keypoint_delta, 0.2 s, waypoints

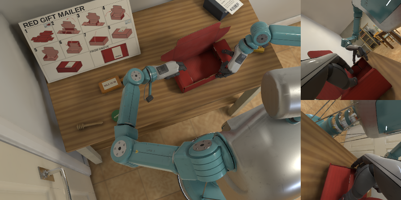R 311 1295 542, -47 84 26, -29 13 -95, 68, tips 9 -13 121, 15 96 126, 6 44 74. L 133 1270 502, 51 82 24, -75 57 -35, 5, tips 16 -36 123, 15 -68 126, 7 -44 74. Base. Camera 2139, 1 96 29, 100 -1 0

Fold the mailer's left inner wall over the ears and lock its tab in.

R500507502497507480505499507t510506501i501494501m500500500 L488496496461527483534473517t497548499i500500499m500500500 B500500500
